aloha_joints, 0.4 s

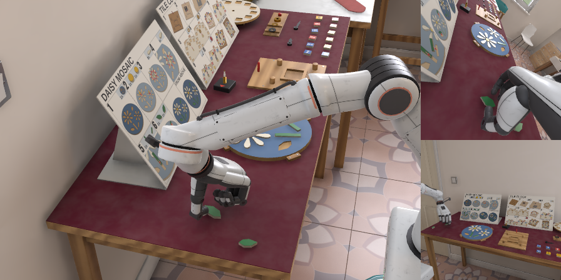R joints -21 31 80 -57 114 105, 603 126 12, 6 11 -99, -47 -87 -12, 21, tips 24 37 155, 24 97 157, 8 62 106, -14 57 93, -30 55 84. Torso joints 321. Base. Camera 289 1040 969, 26 -75 -61, -95 -31 -3
[-0.374, 0.537, 1.389, -0.987, 1.990, 1.833, 0.16, 0.024, 0.037, 0.155, 0.024, 0.097, 0.157, 0.008, 0.062, 0.106, -0.014, 0.057, 0.093, -0.030, 0.055, 0.084, 0.321, 0.000, 0.000, 0.000]

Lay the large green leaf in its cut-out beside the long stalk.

[-0.375, 0.546, 1.395, -0.976, 1.976, 1.853, 0.10, 0.025, 0.042, 0.155, 0.024, 0.092, 0.157, 0.008, 0.062, 0.106, -0.014, 0.057, 0.093, -0.030, 0.055, 0.084, 0.321, 0.000, 0.000, 0.000]
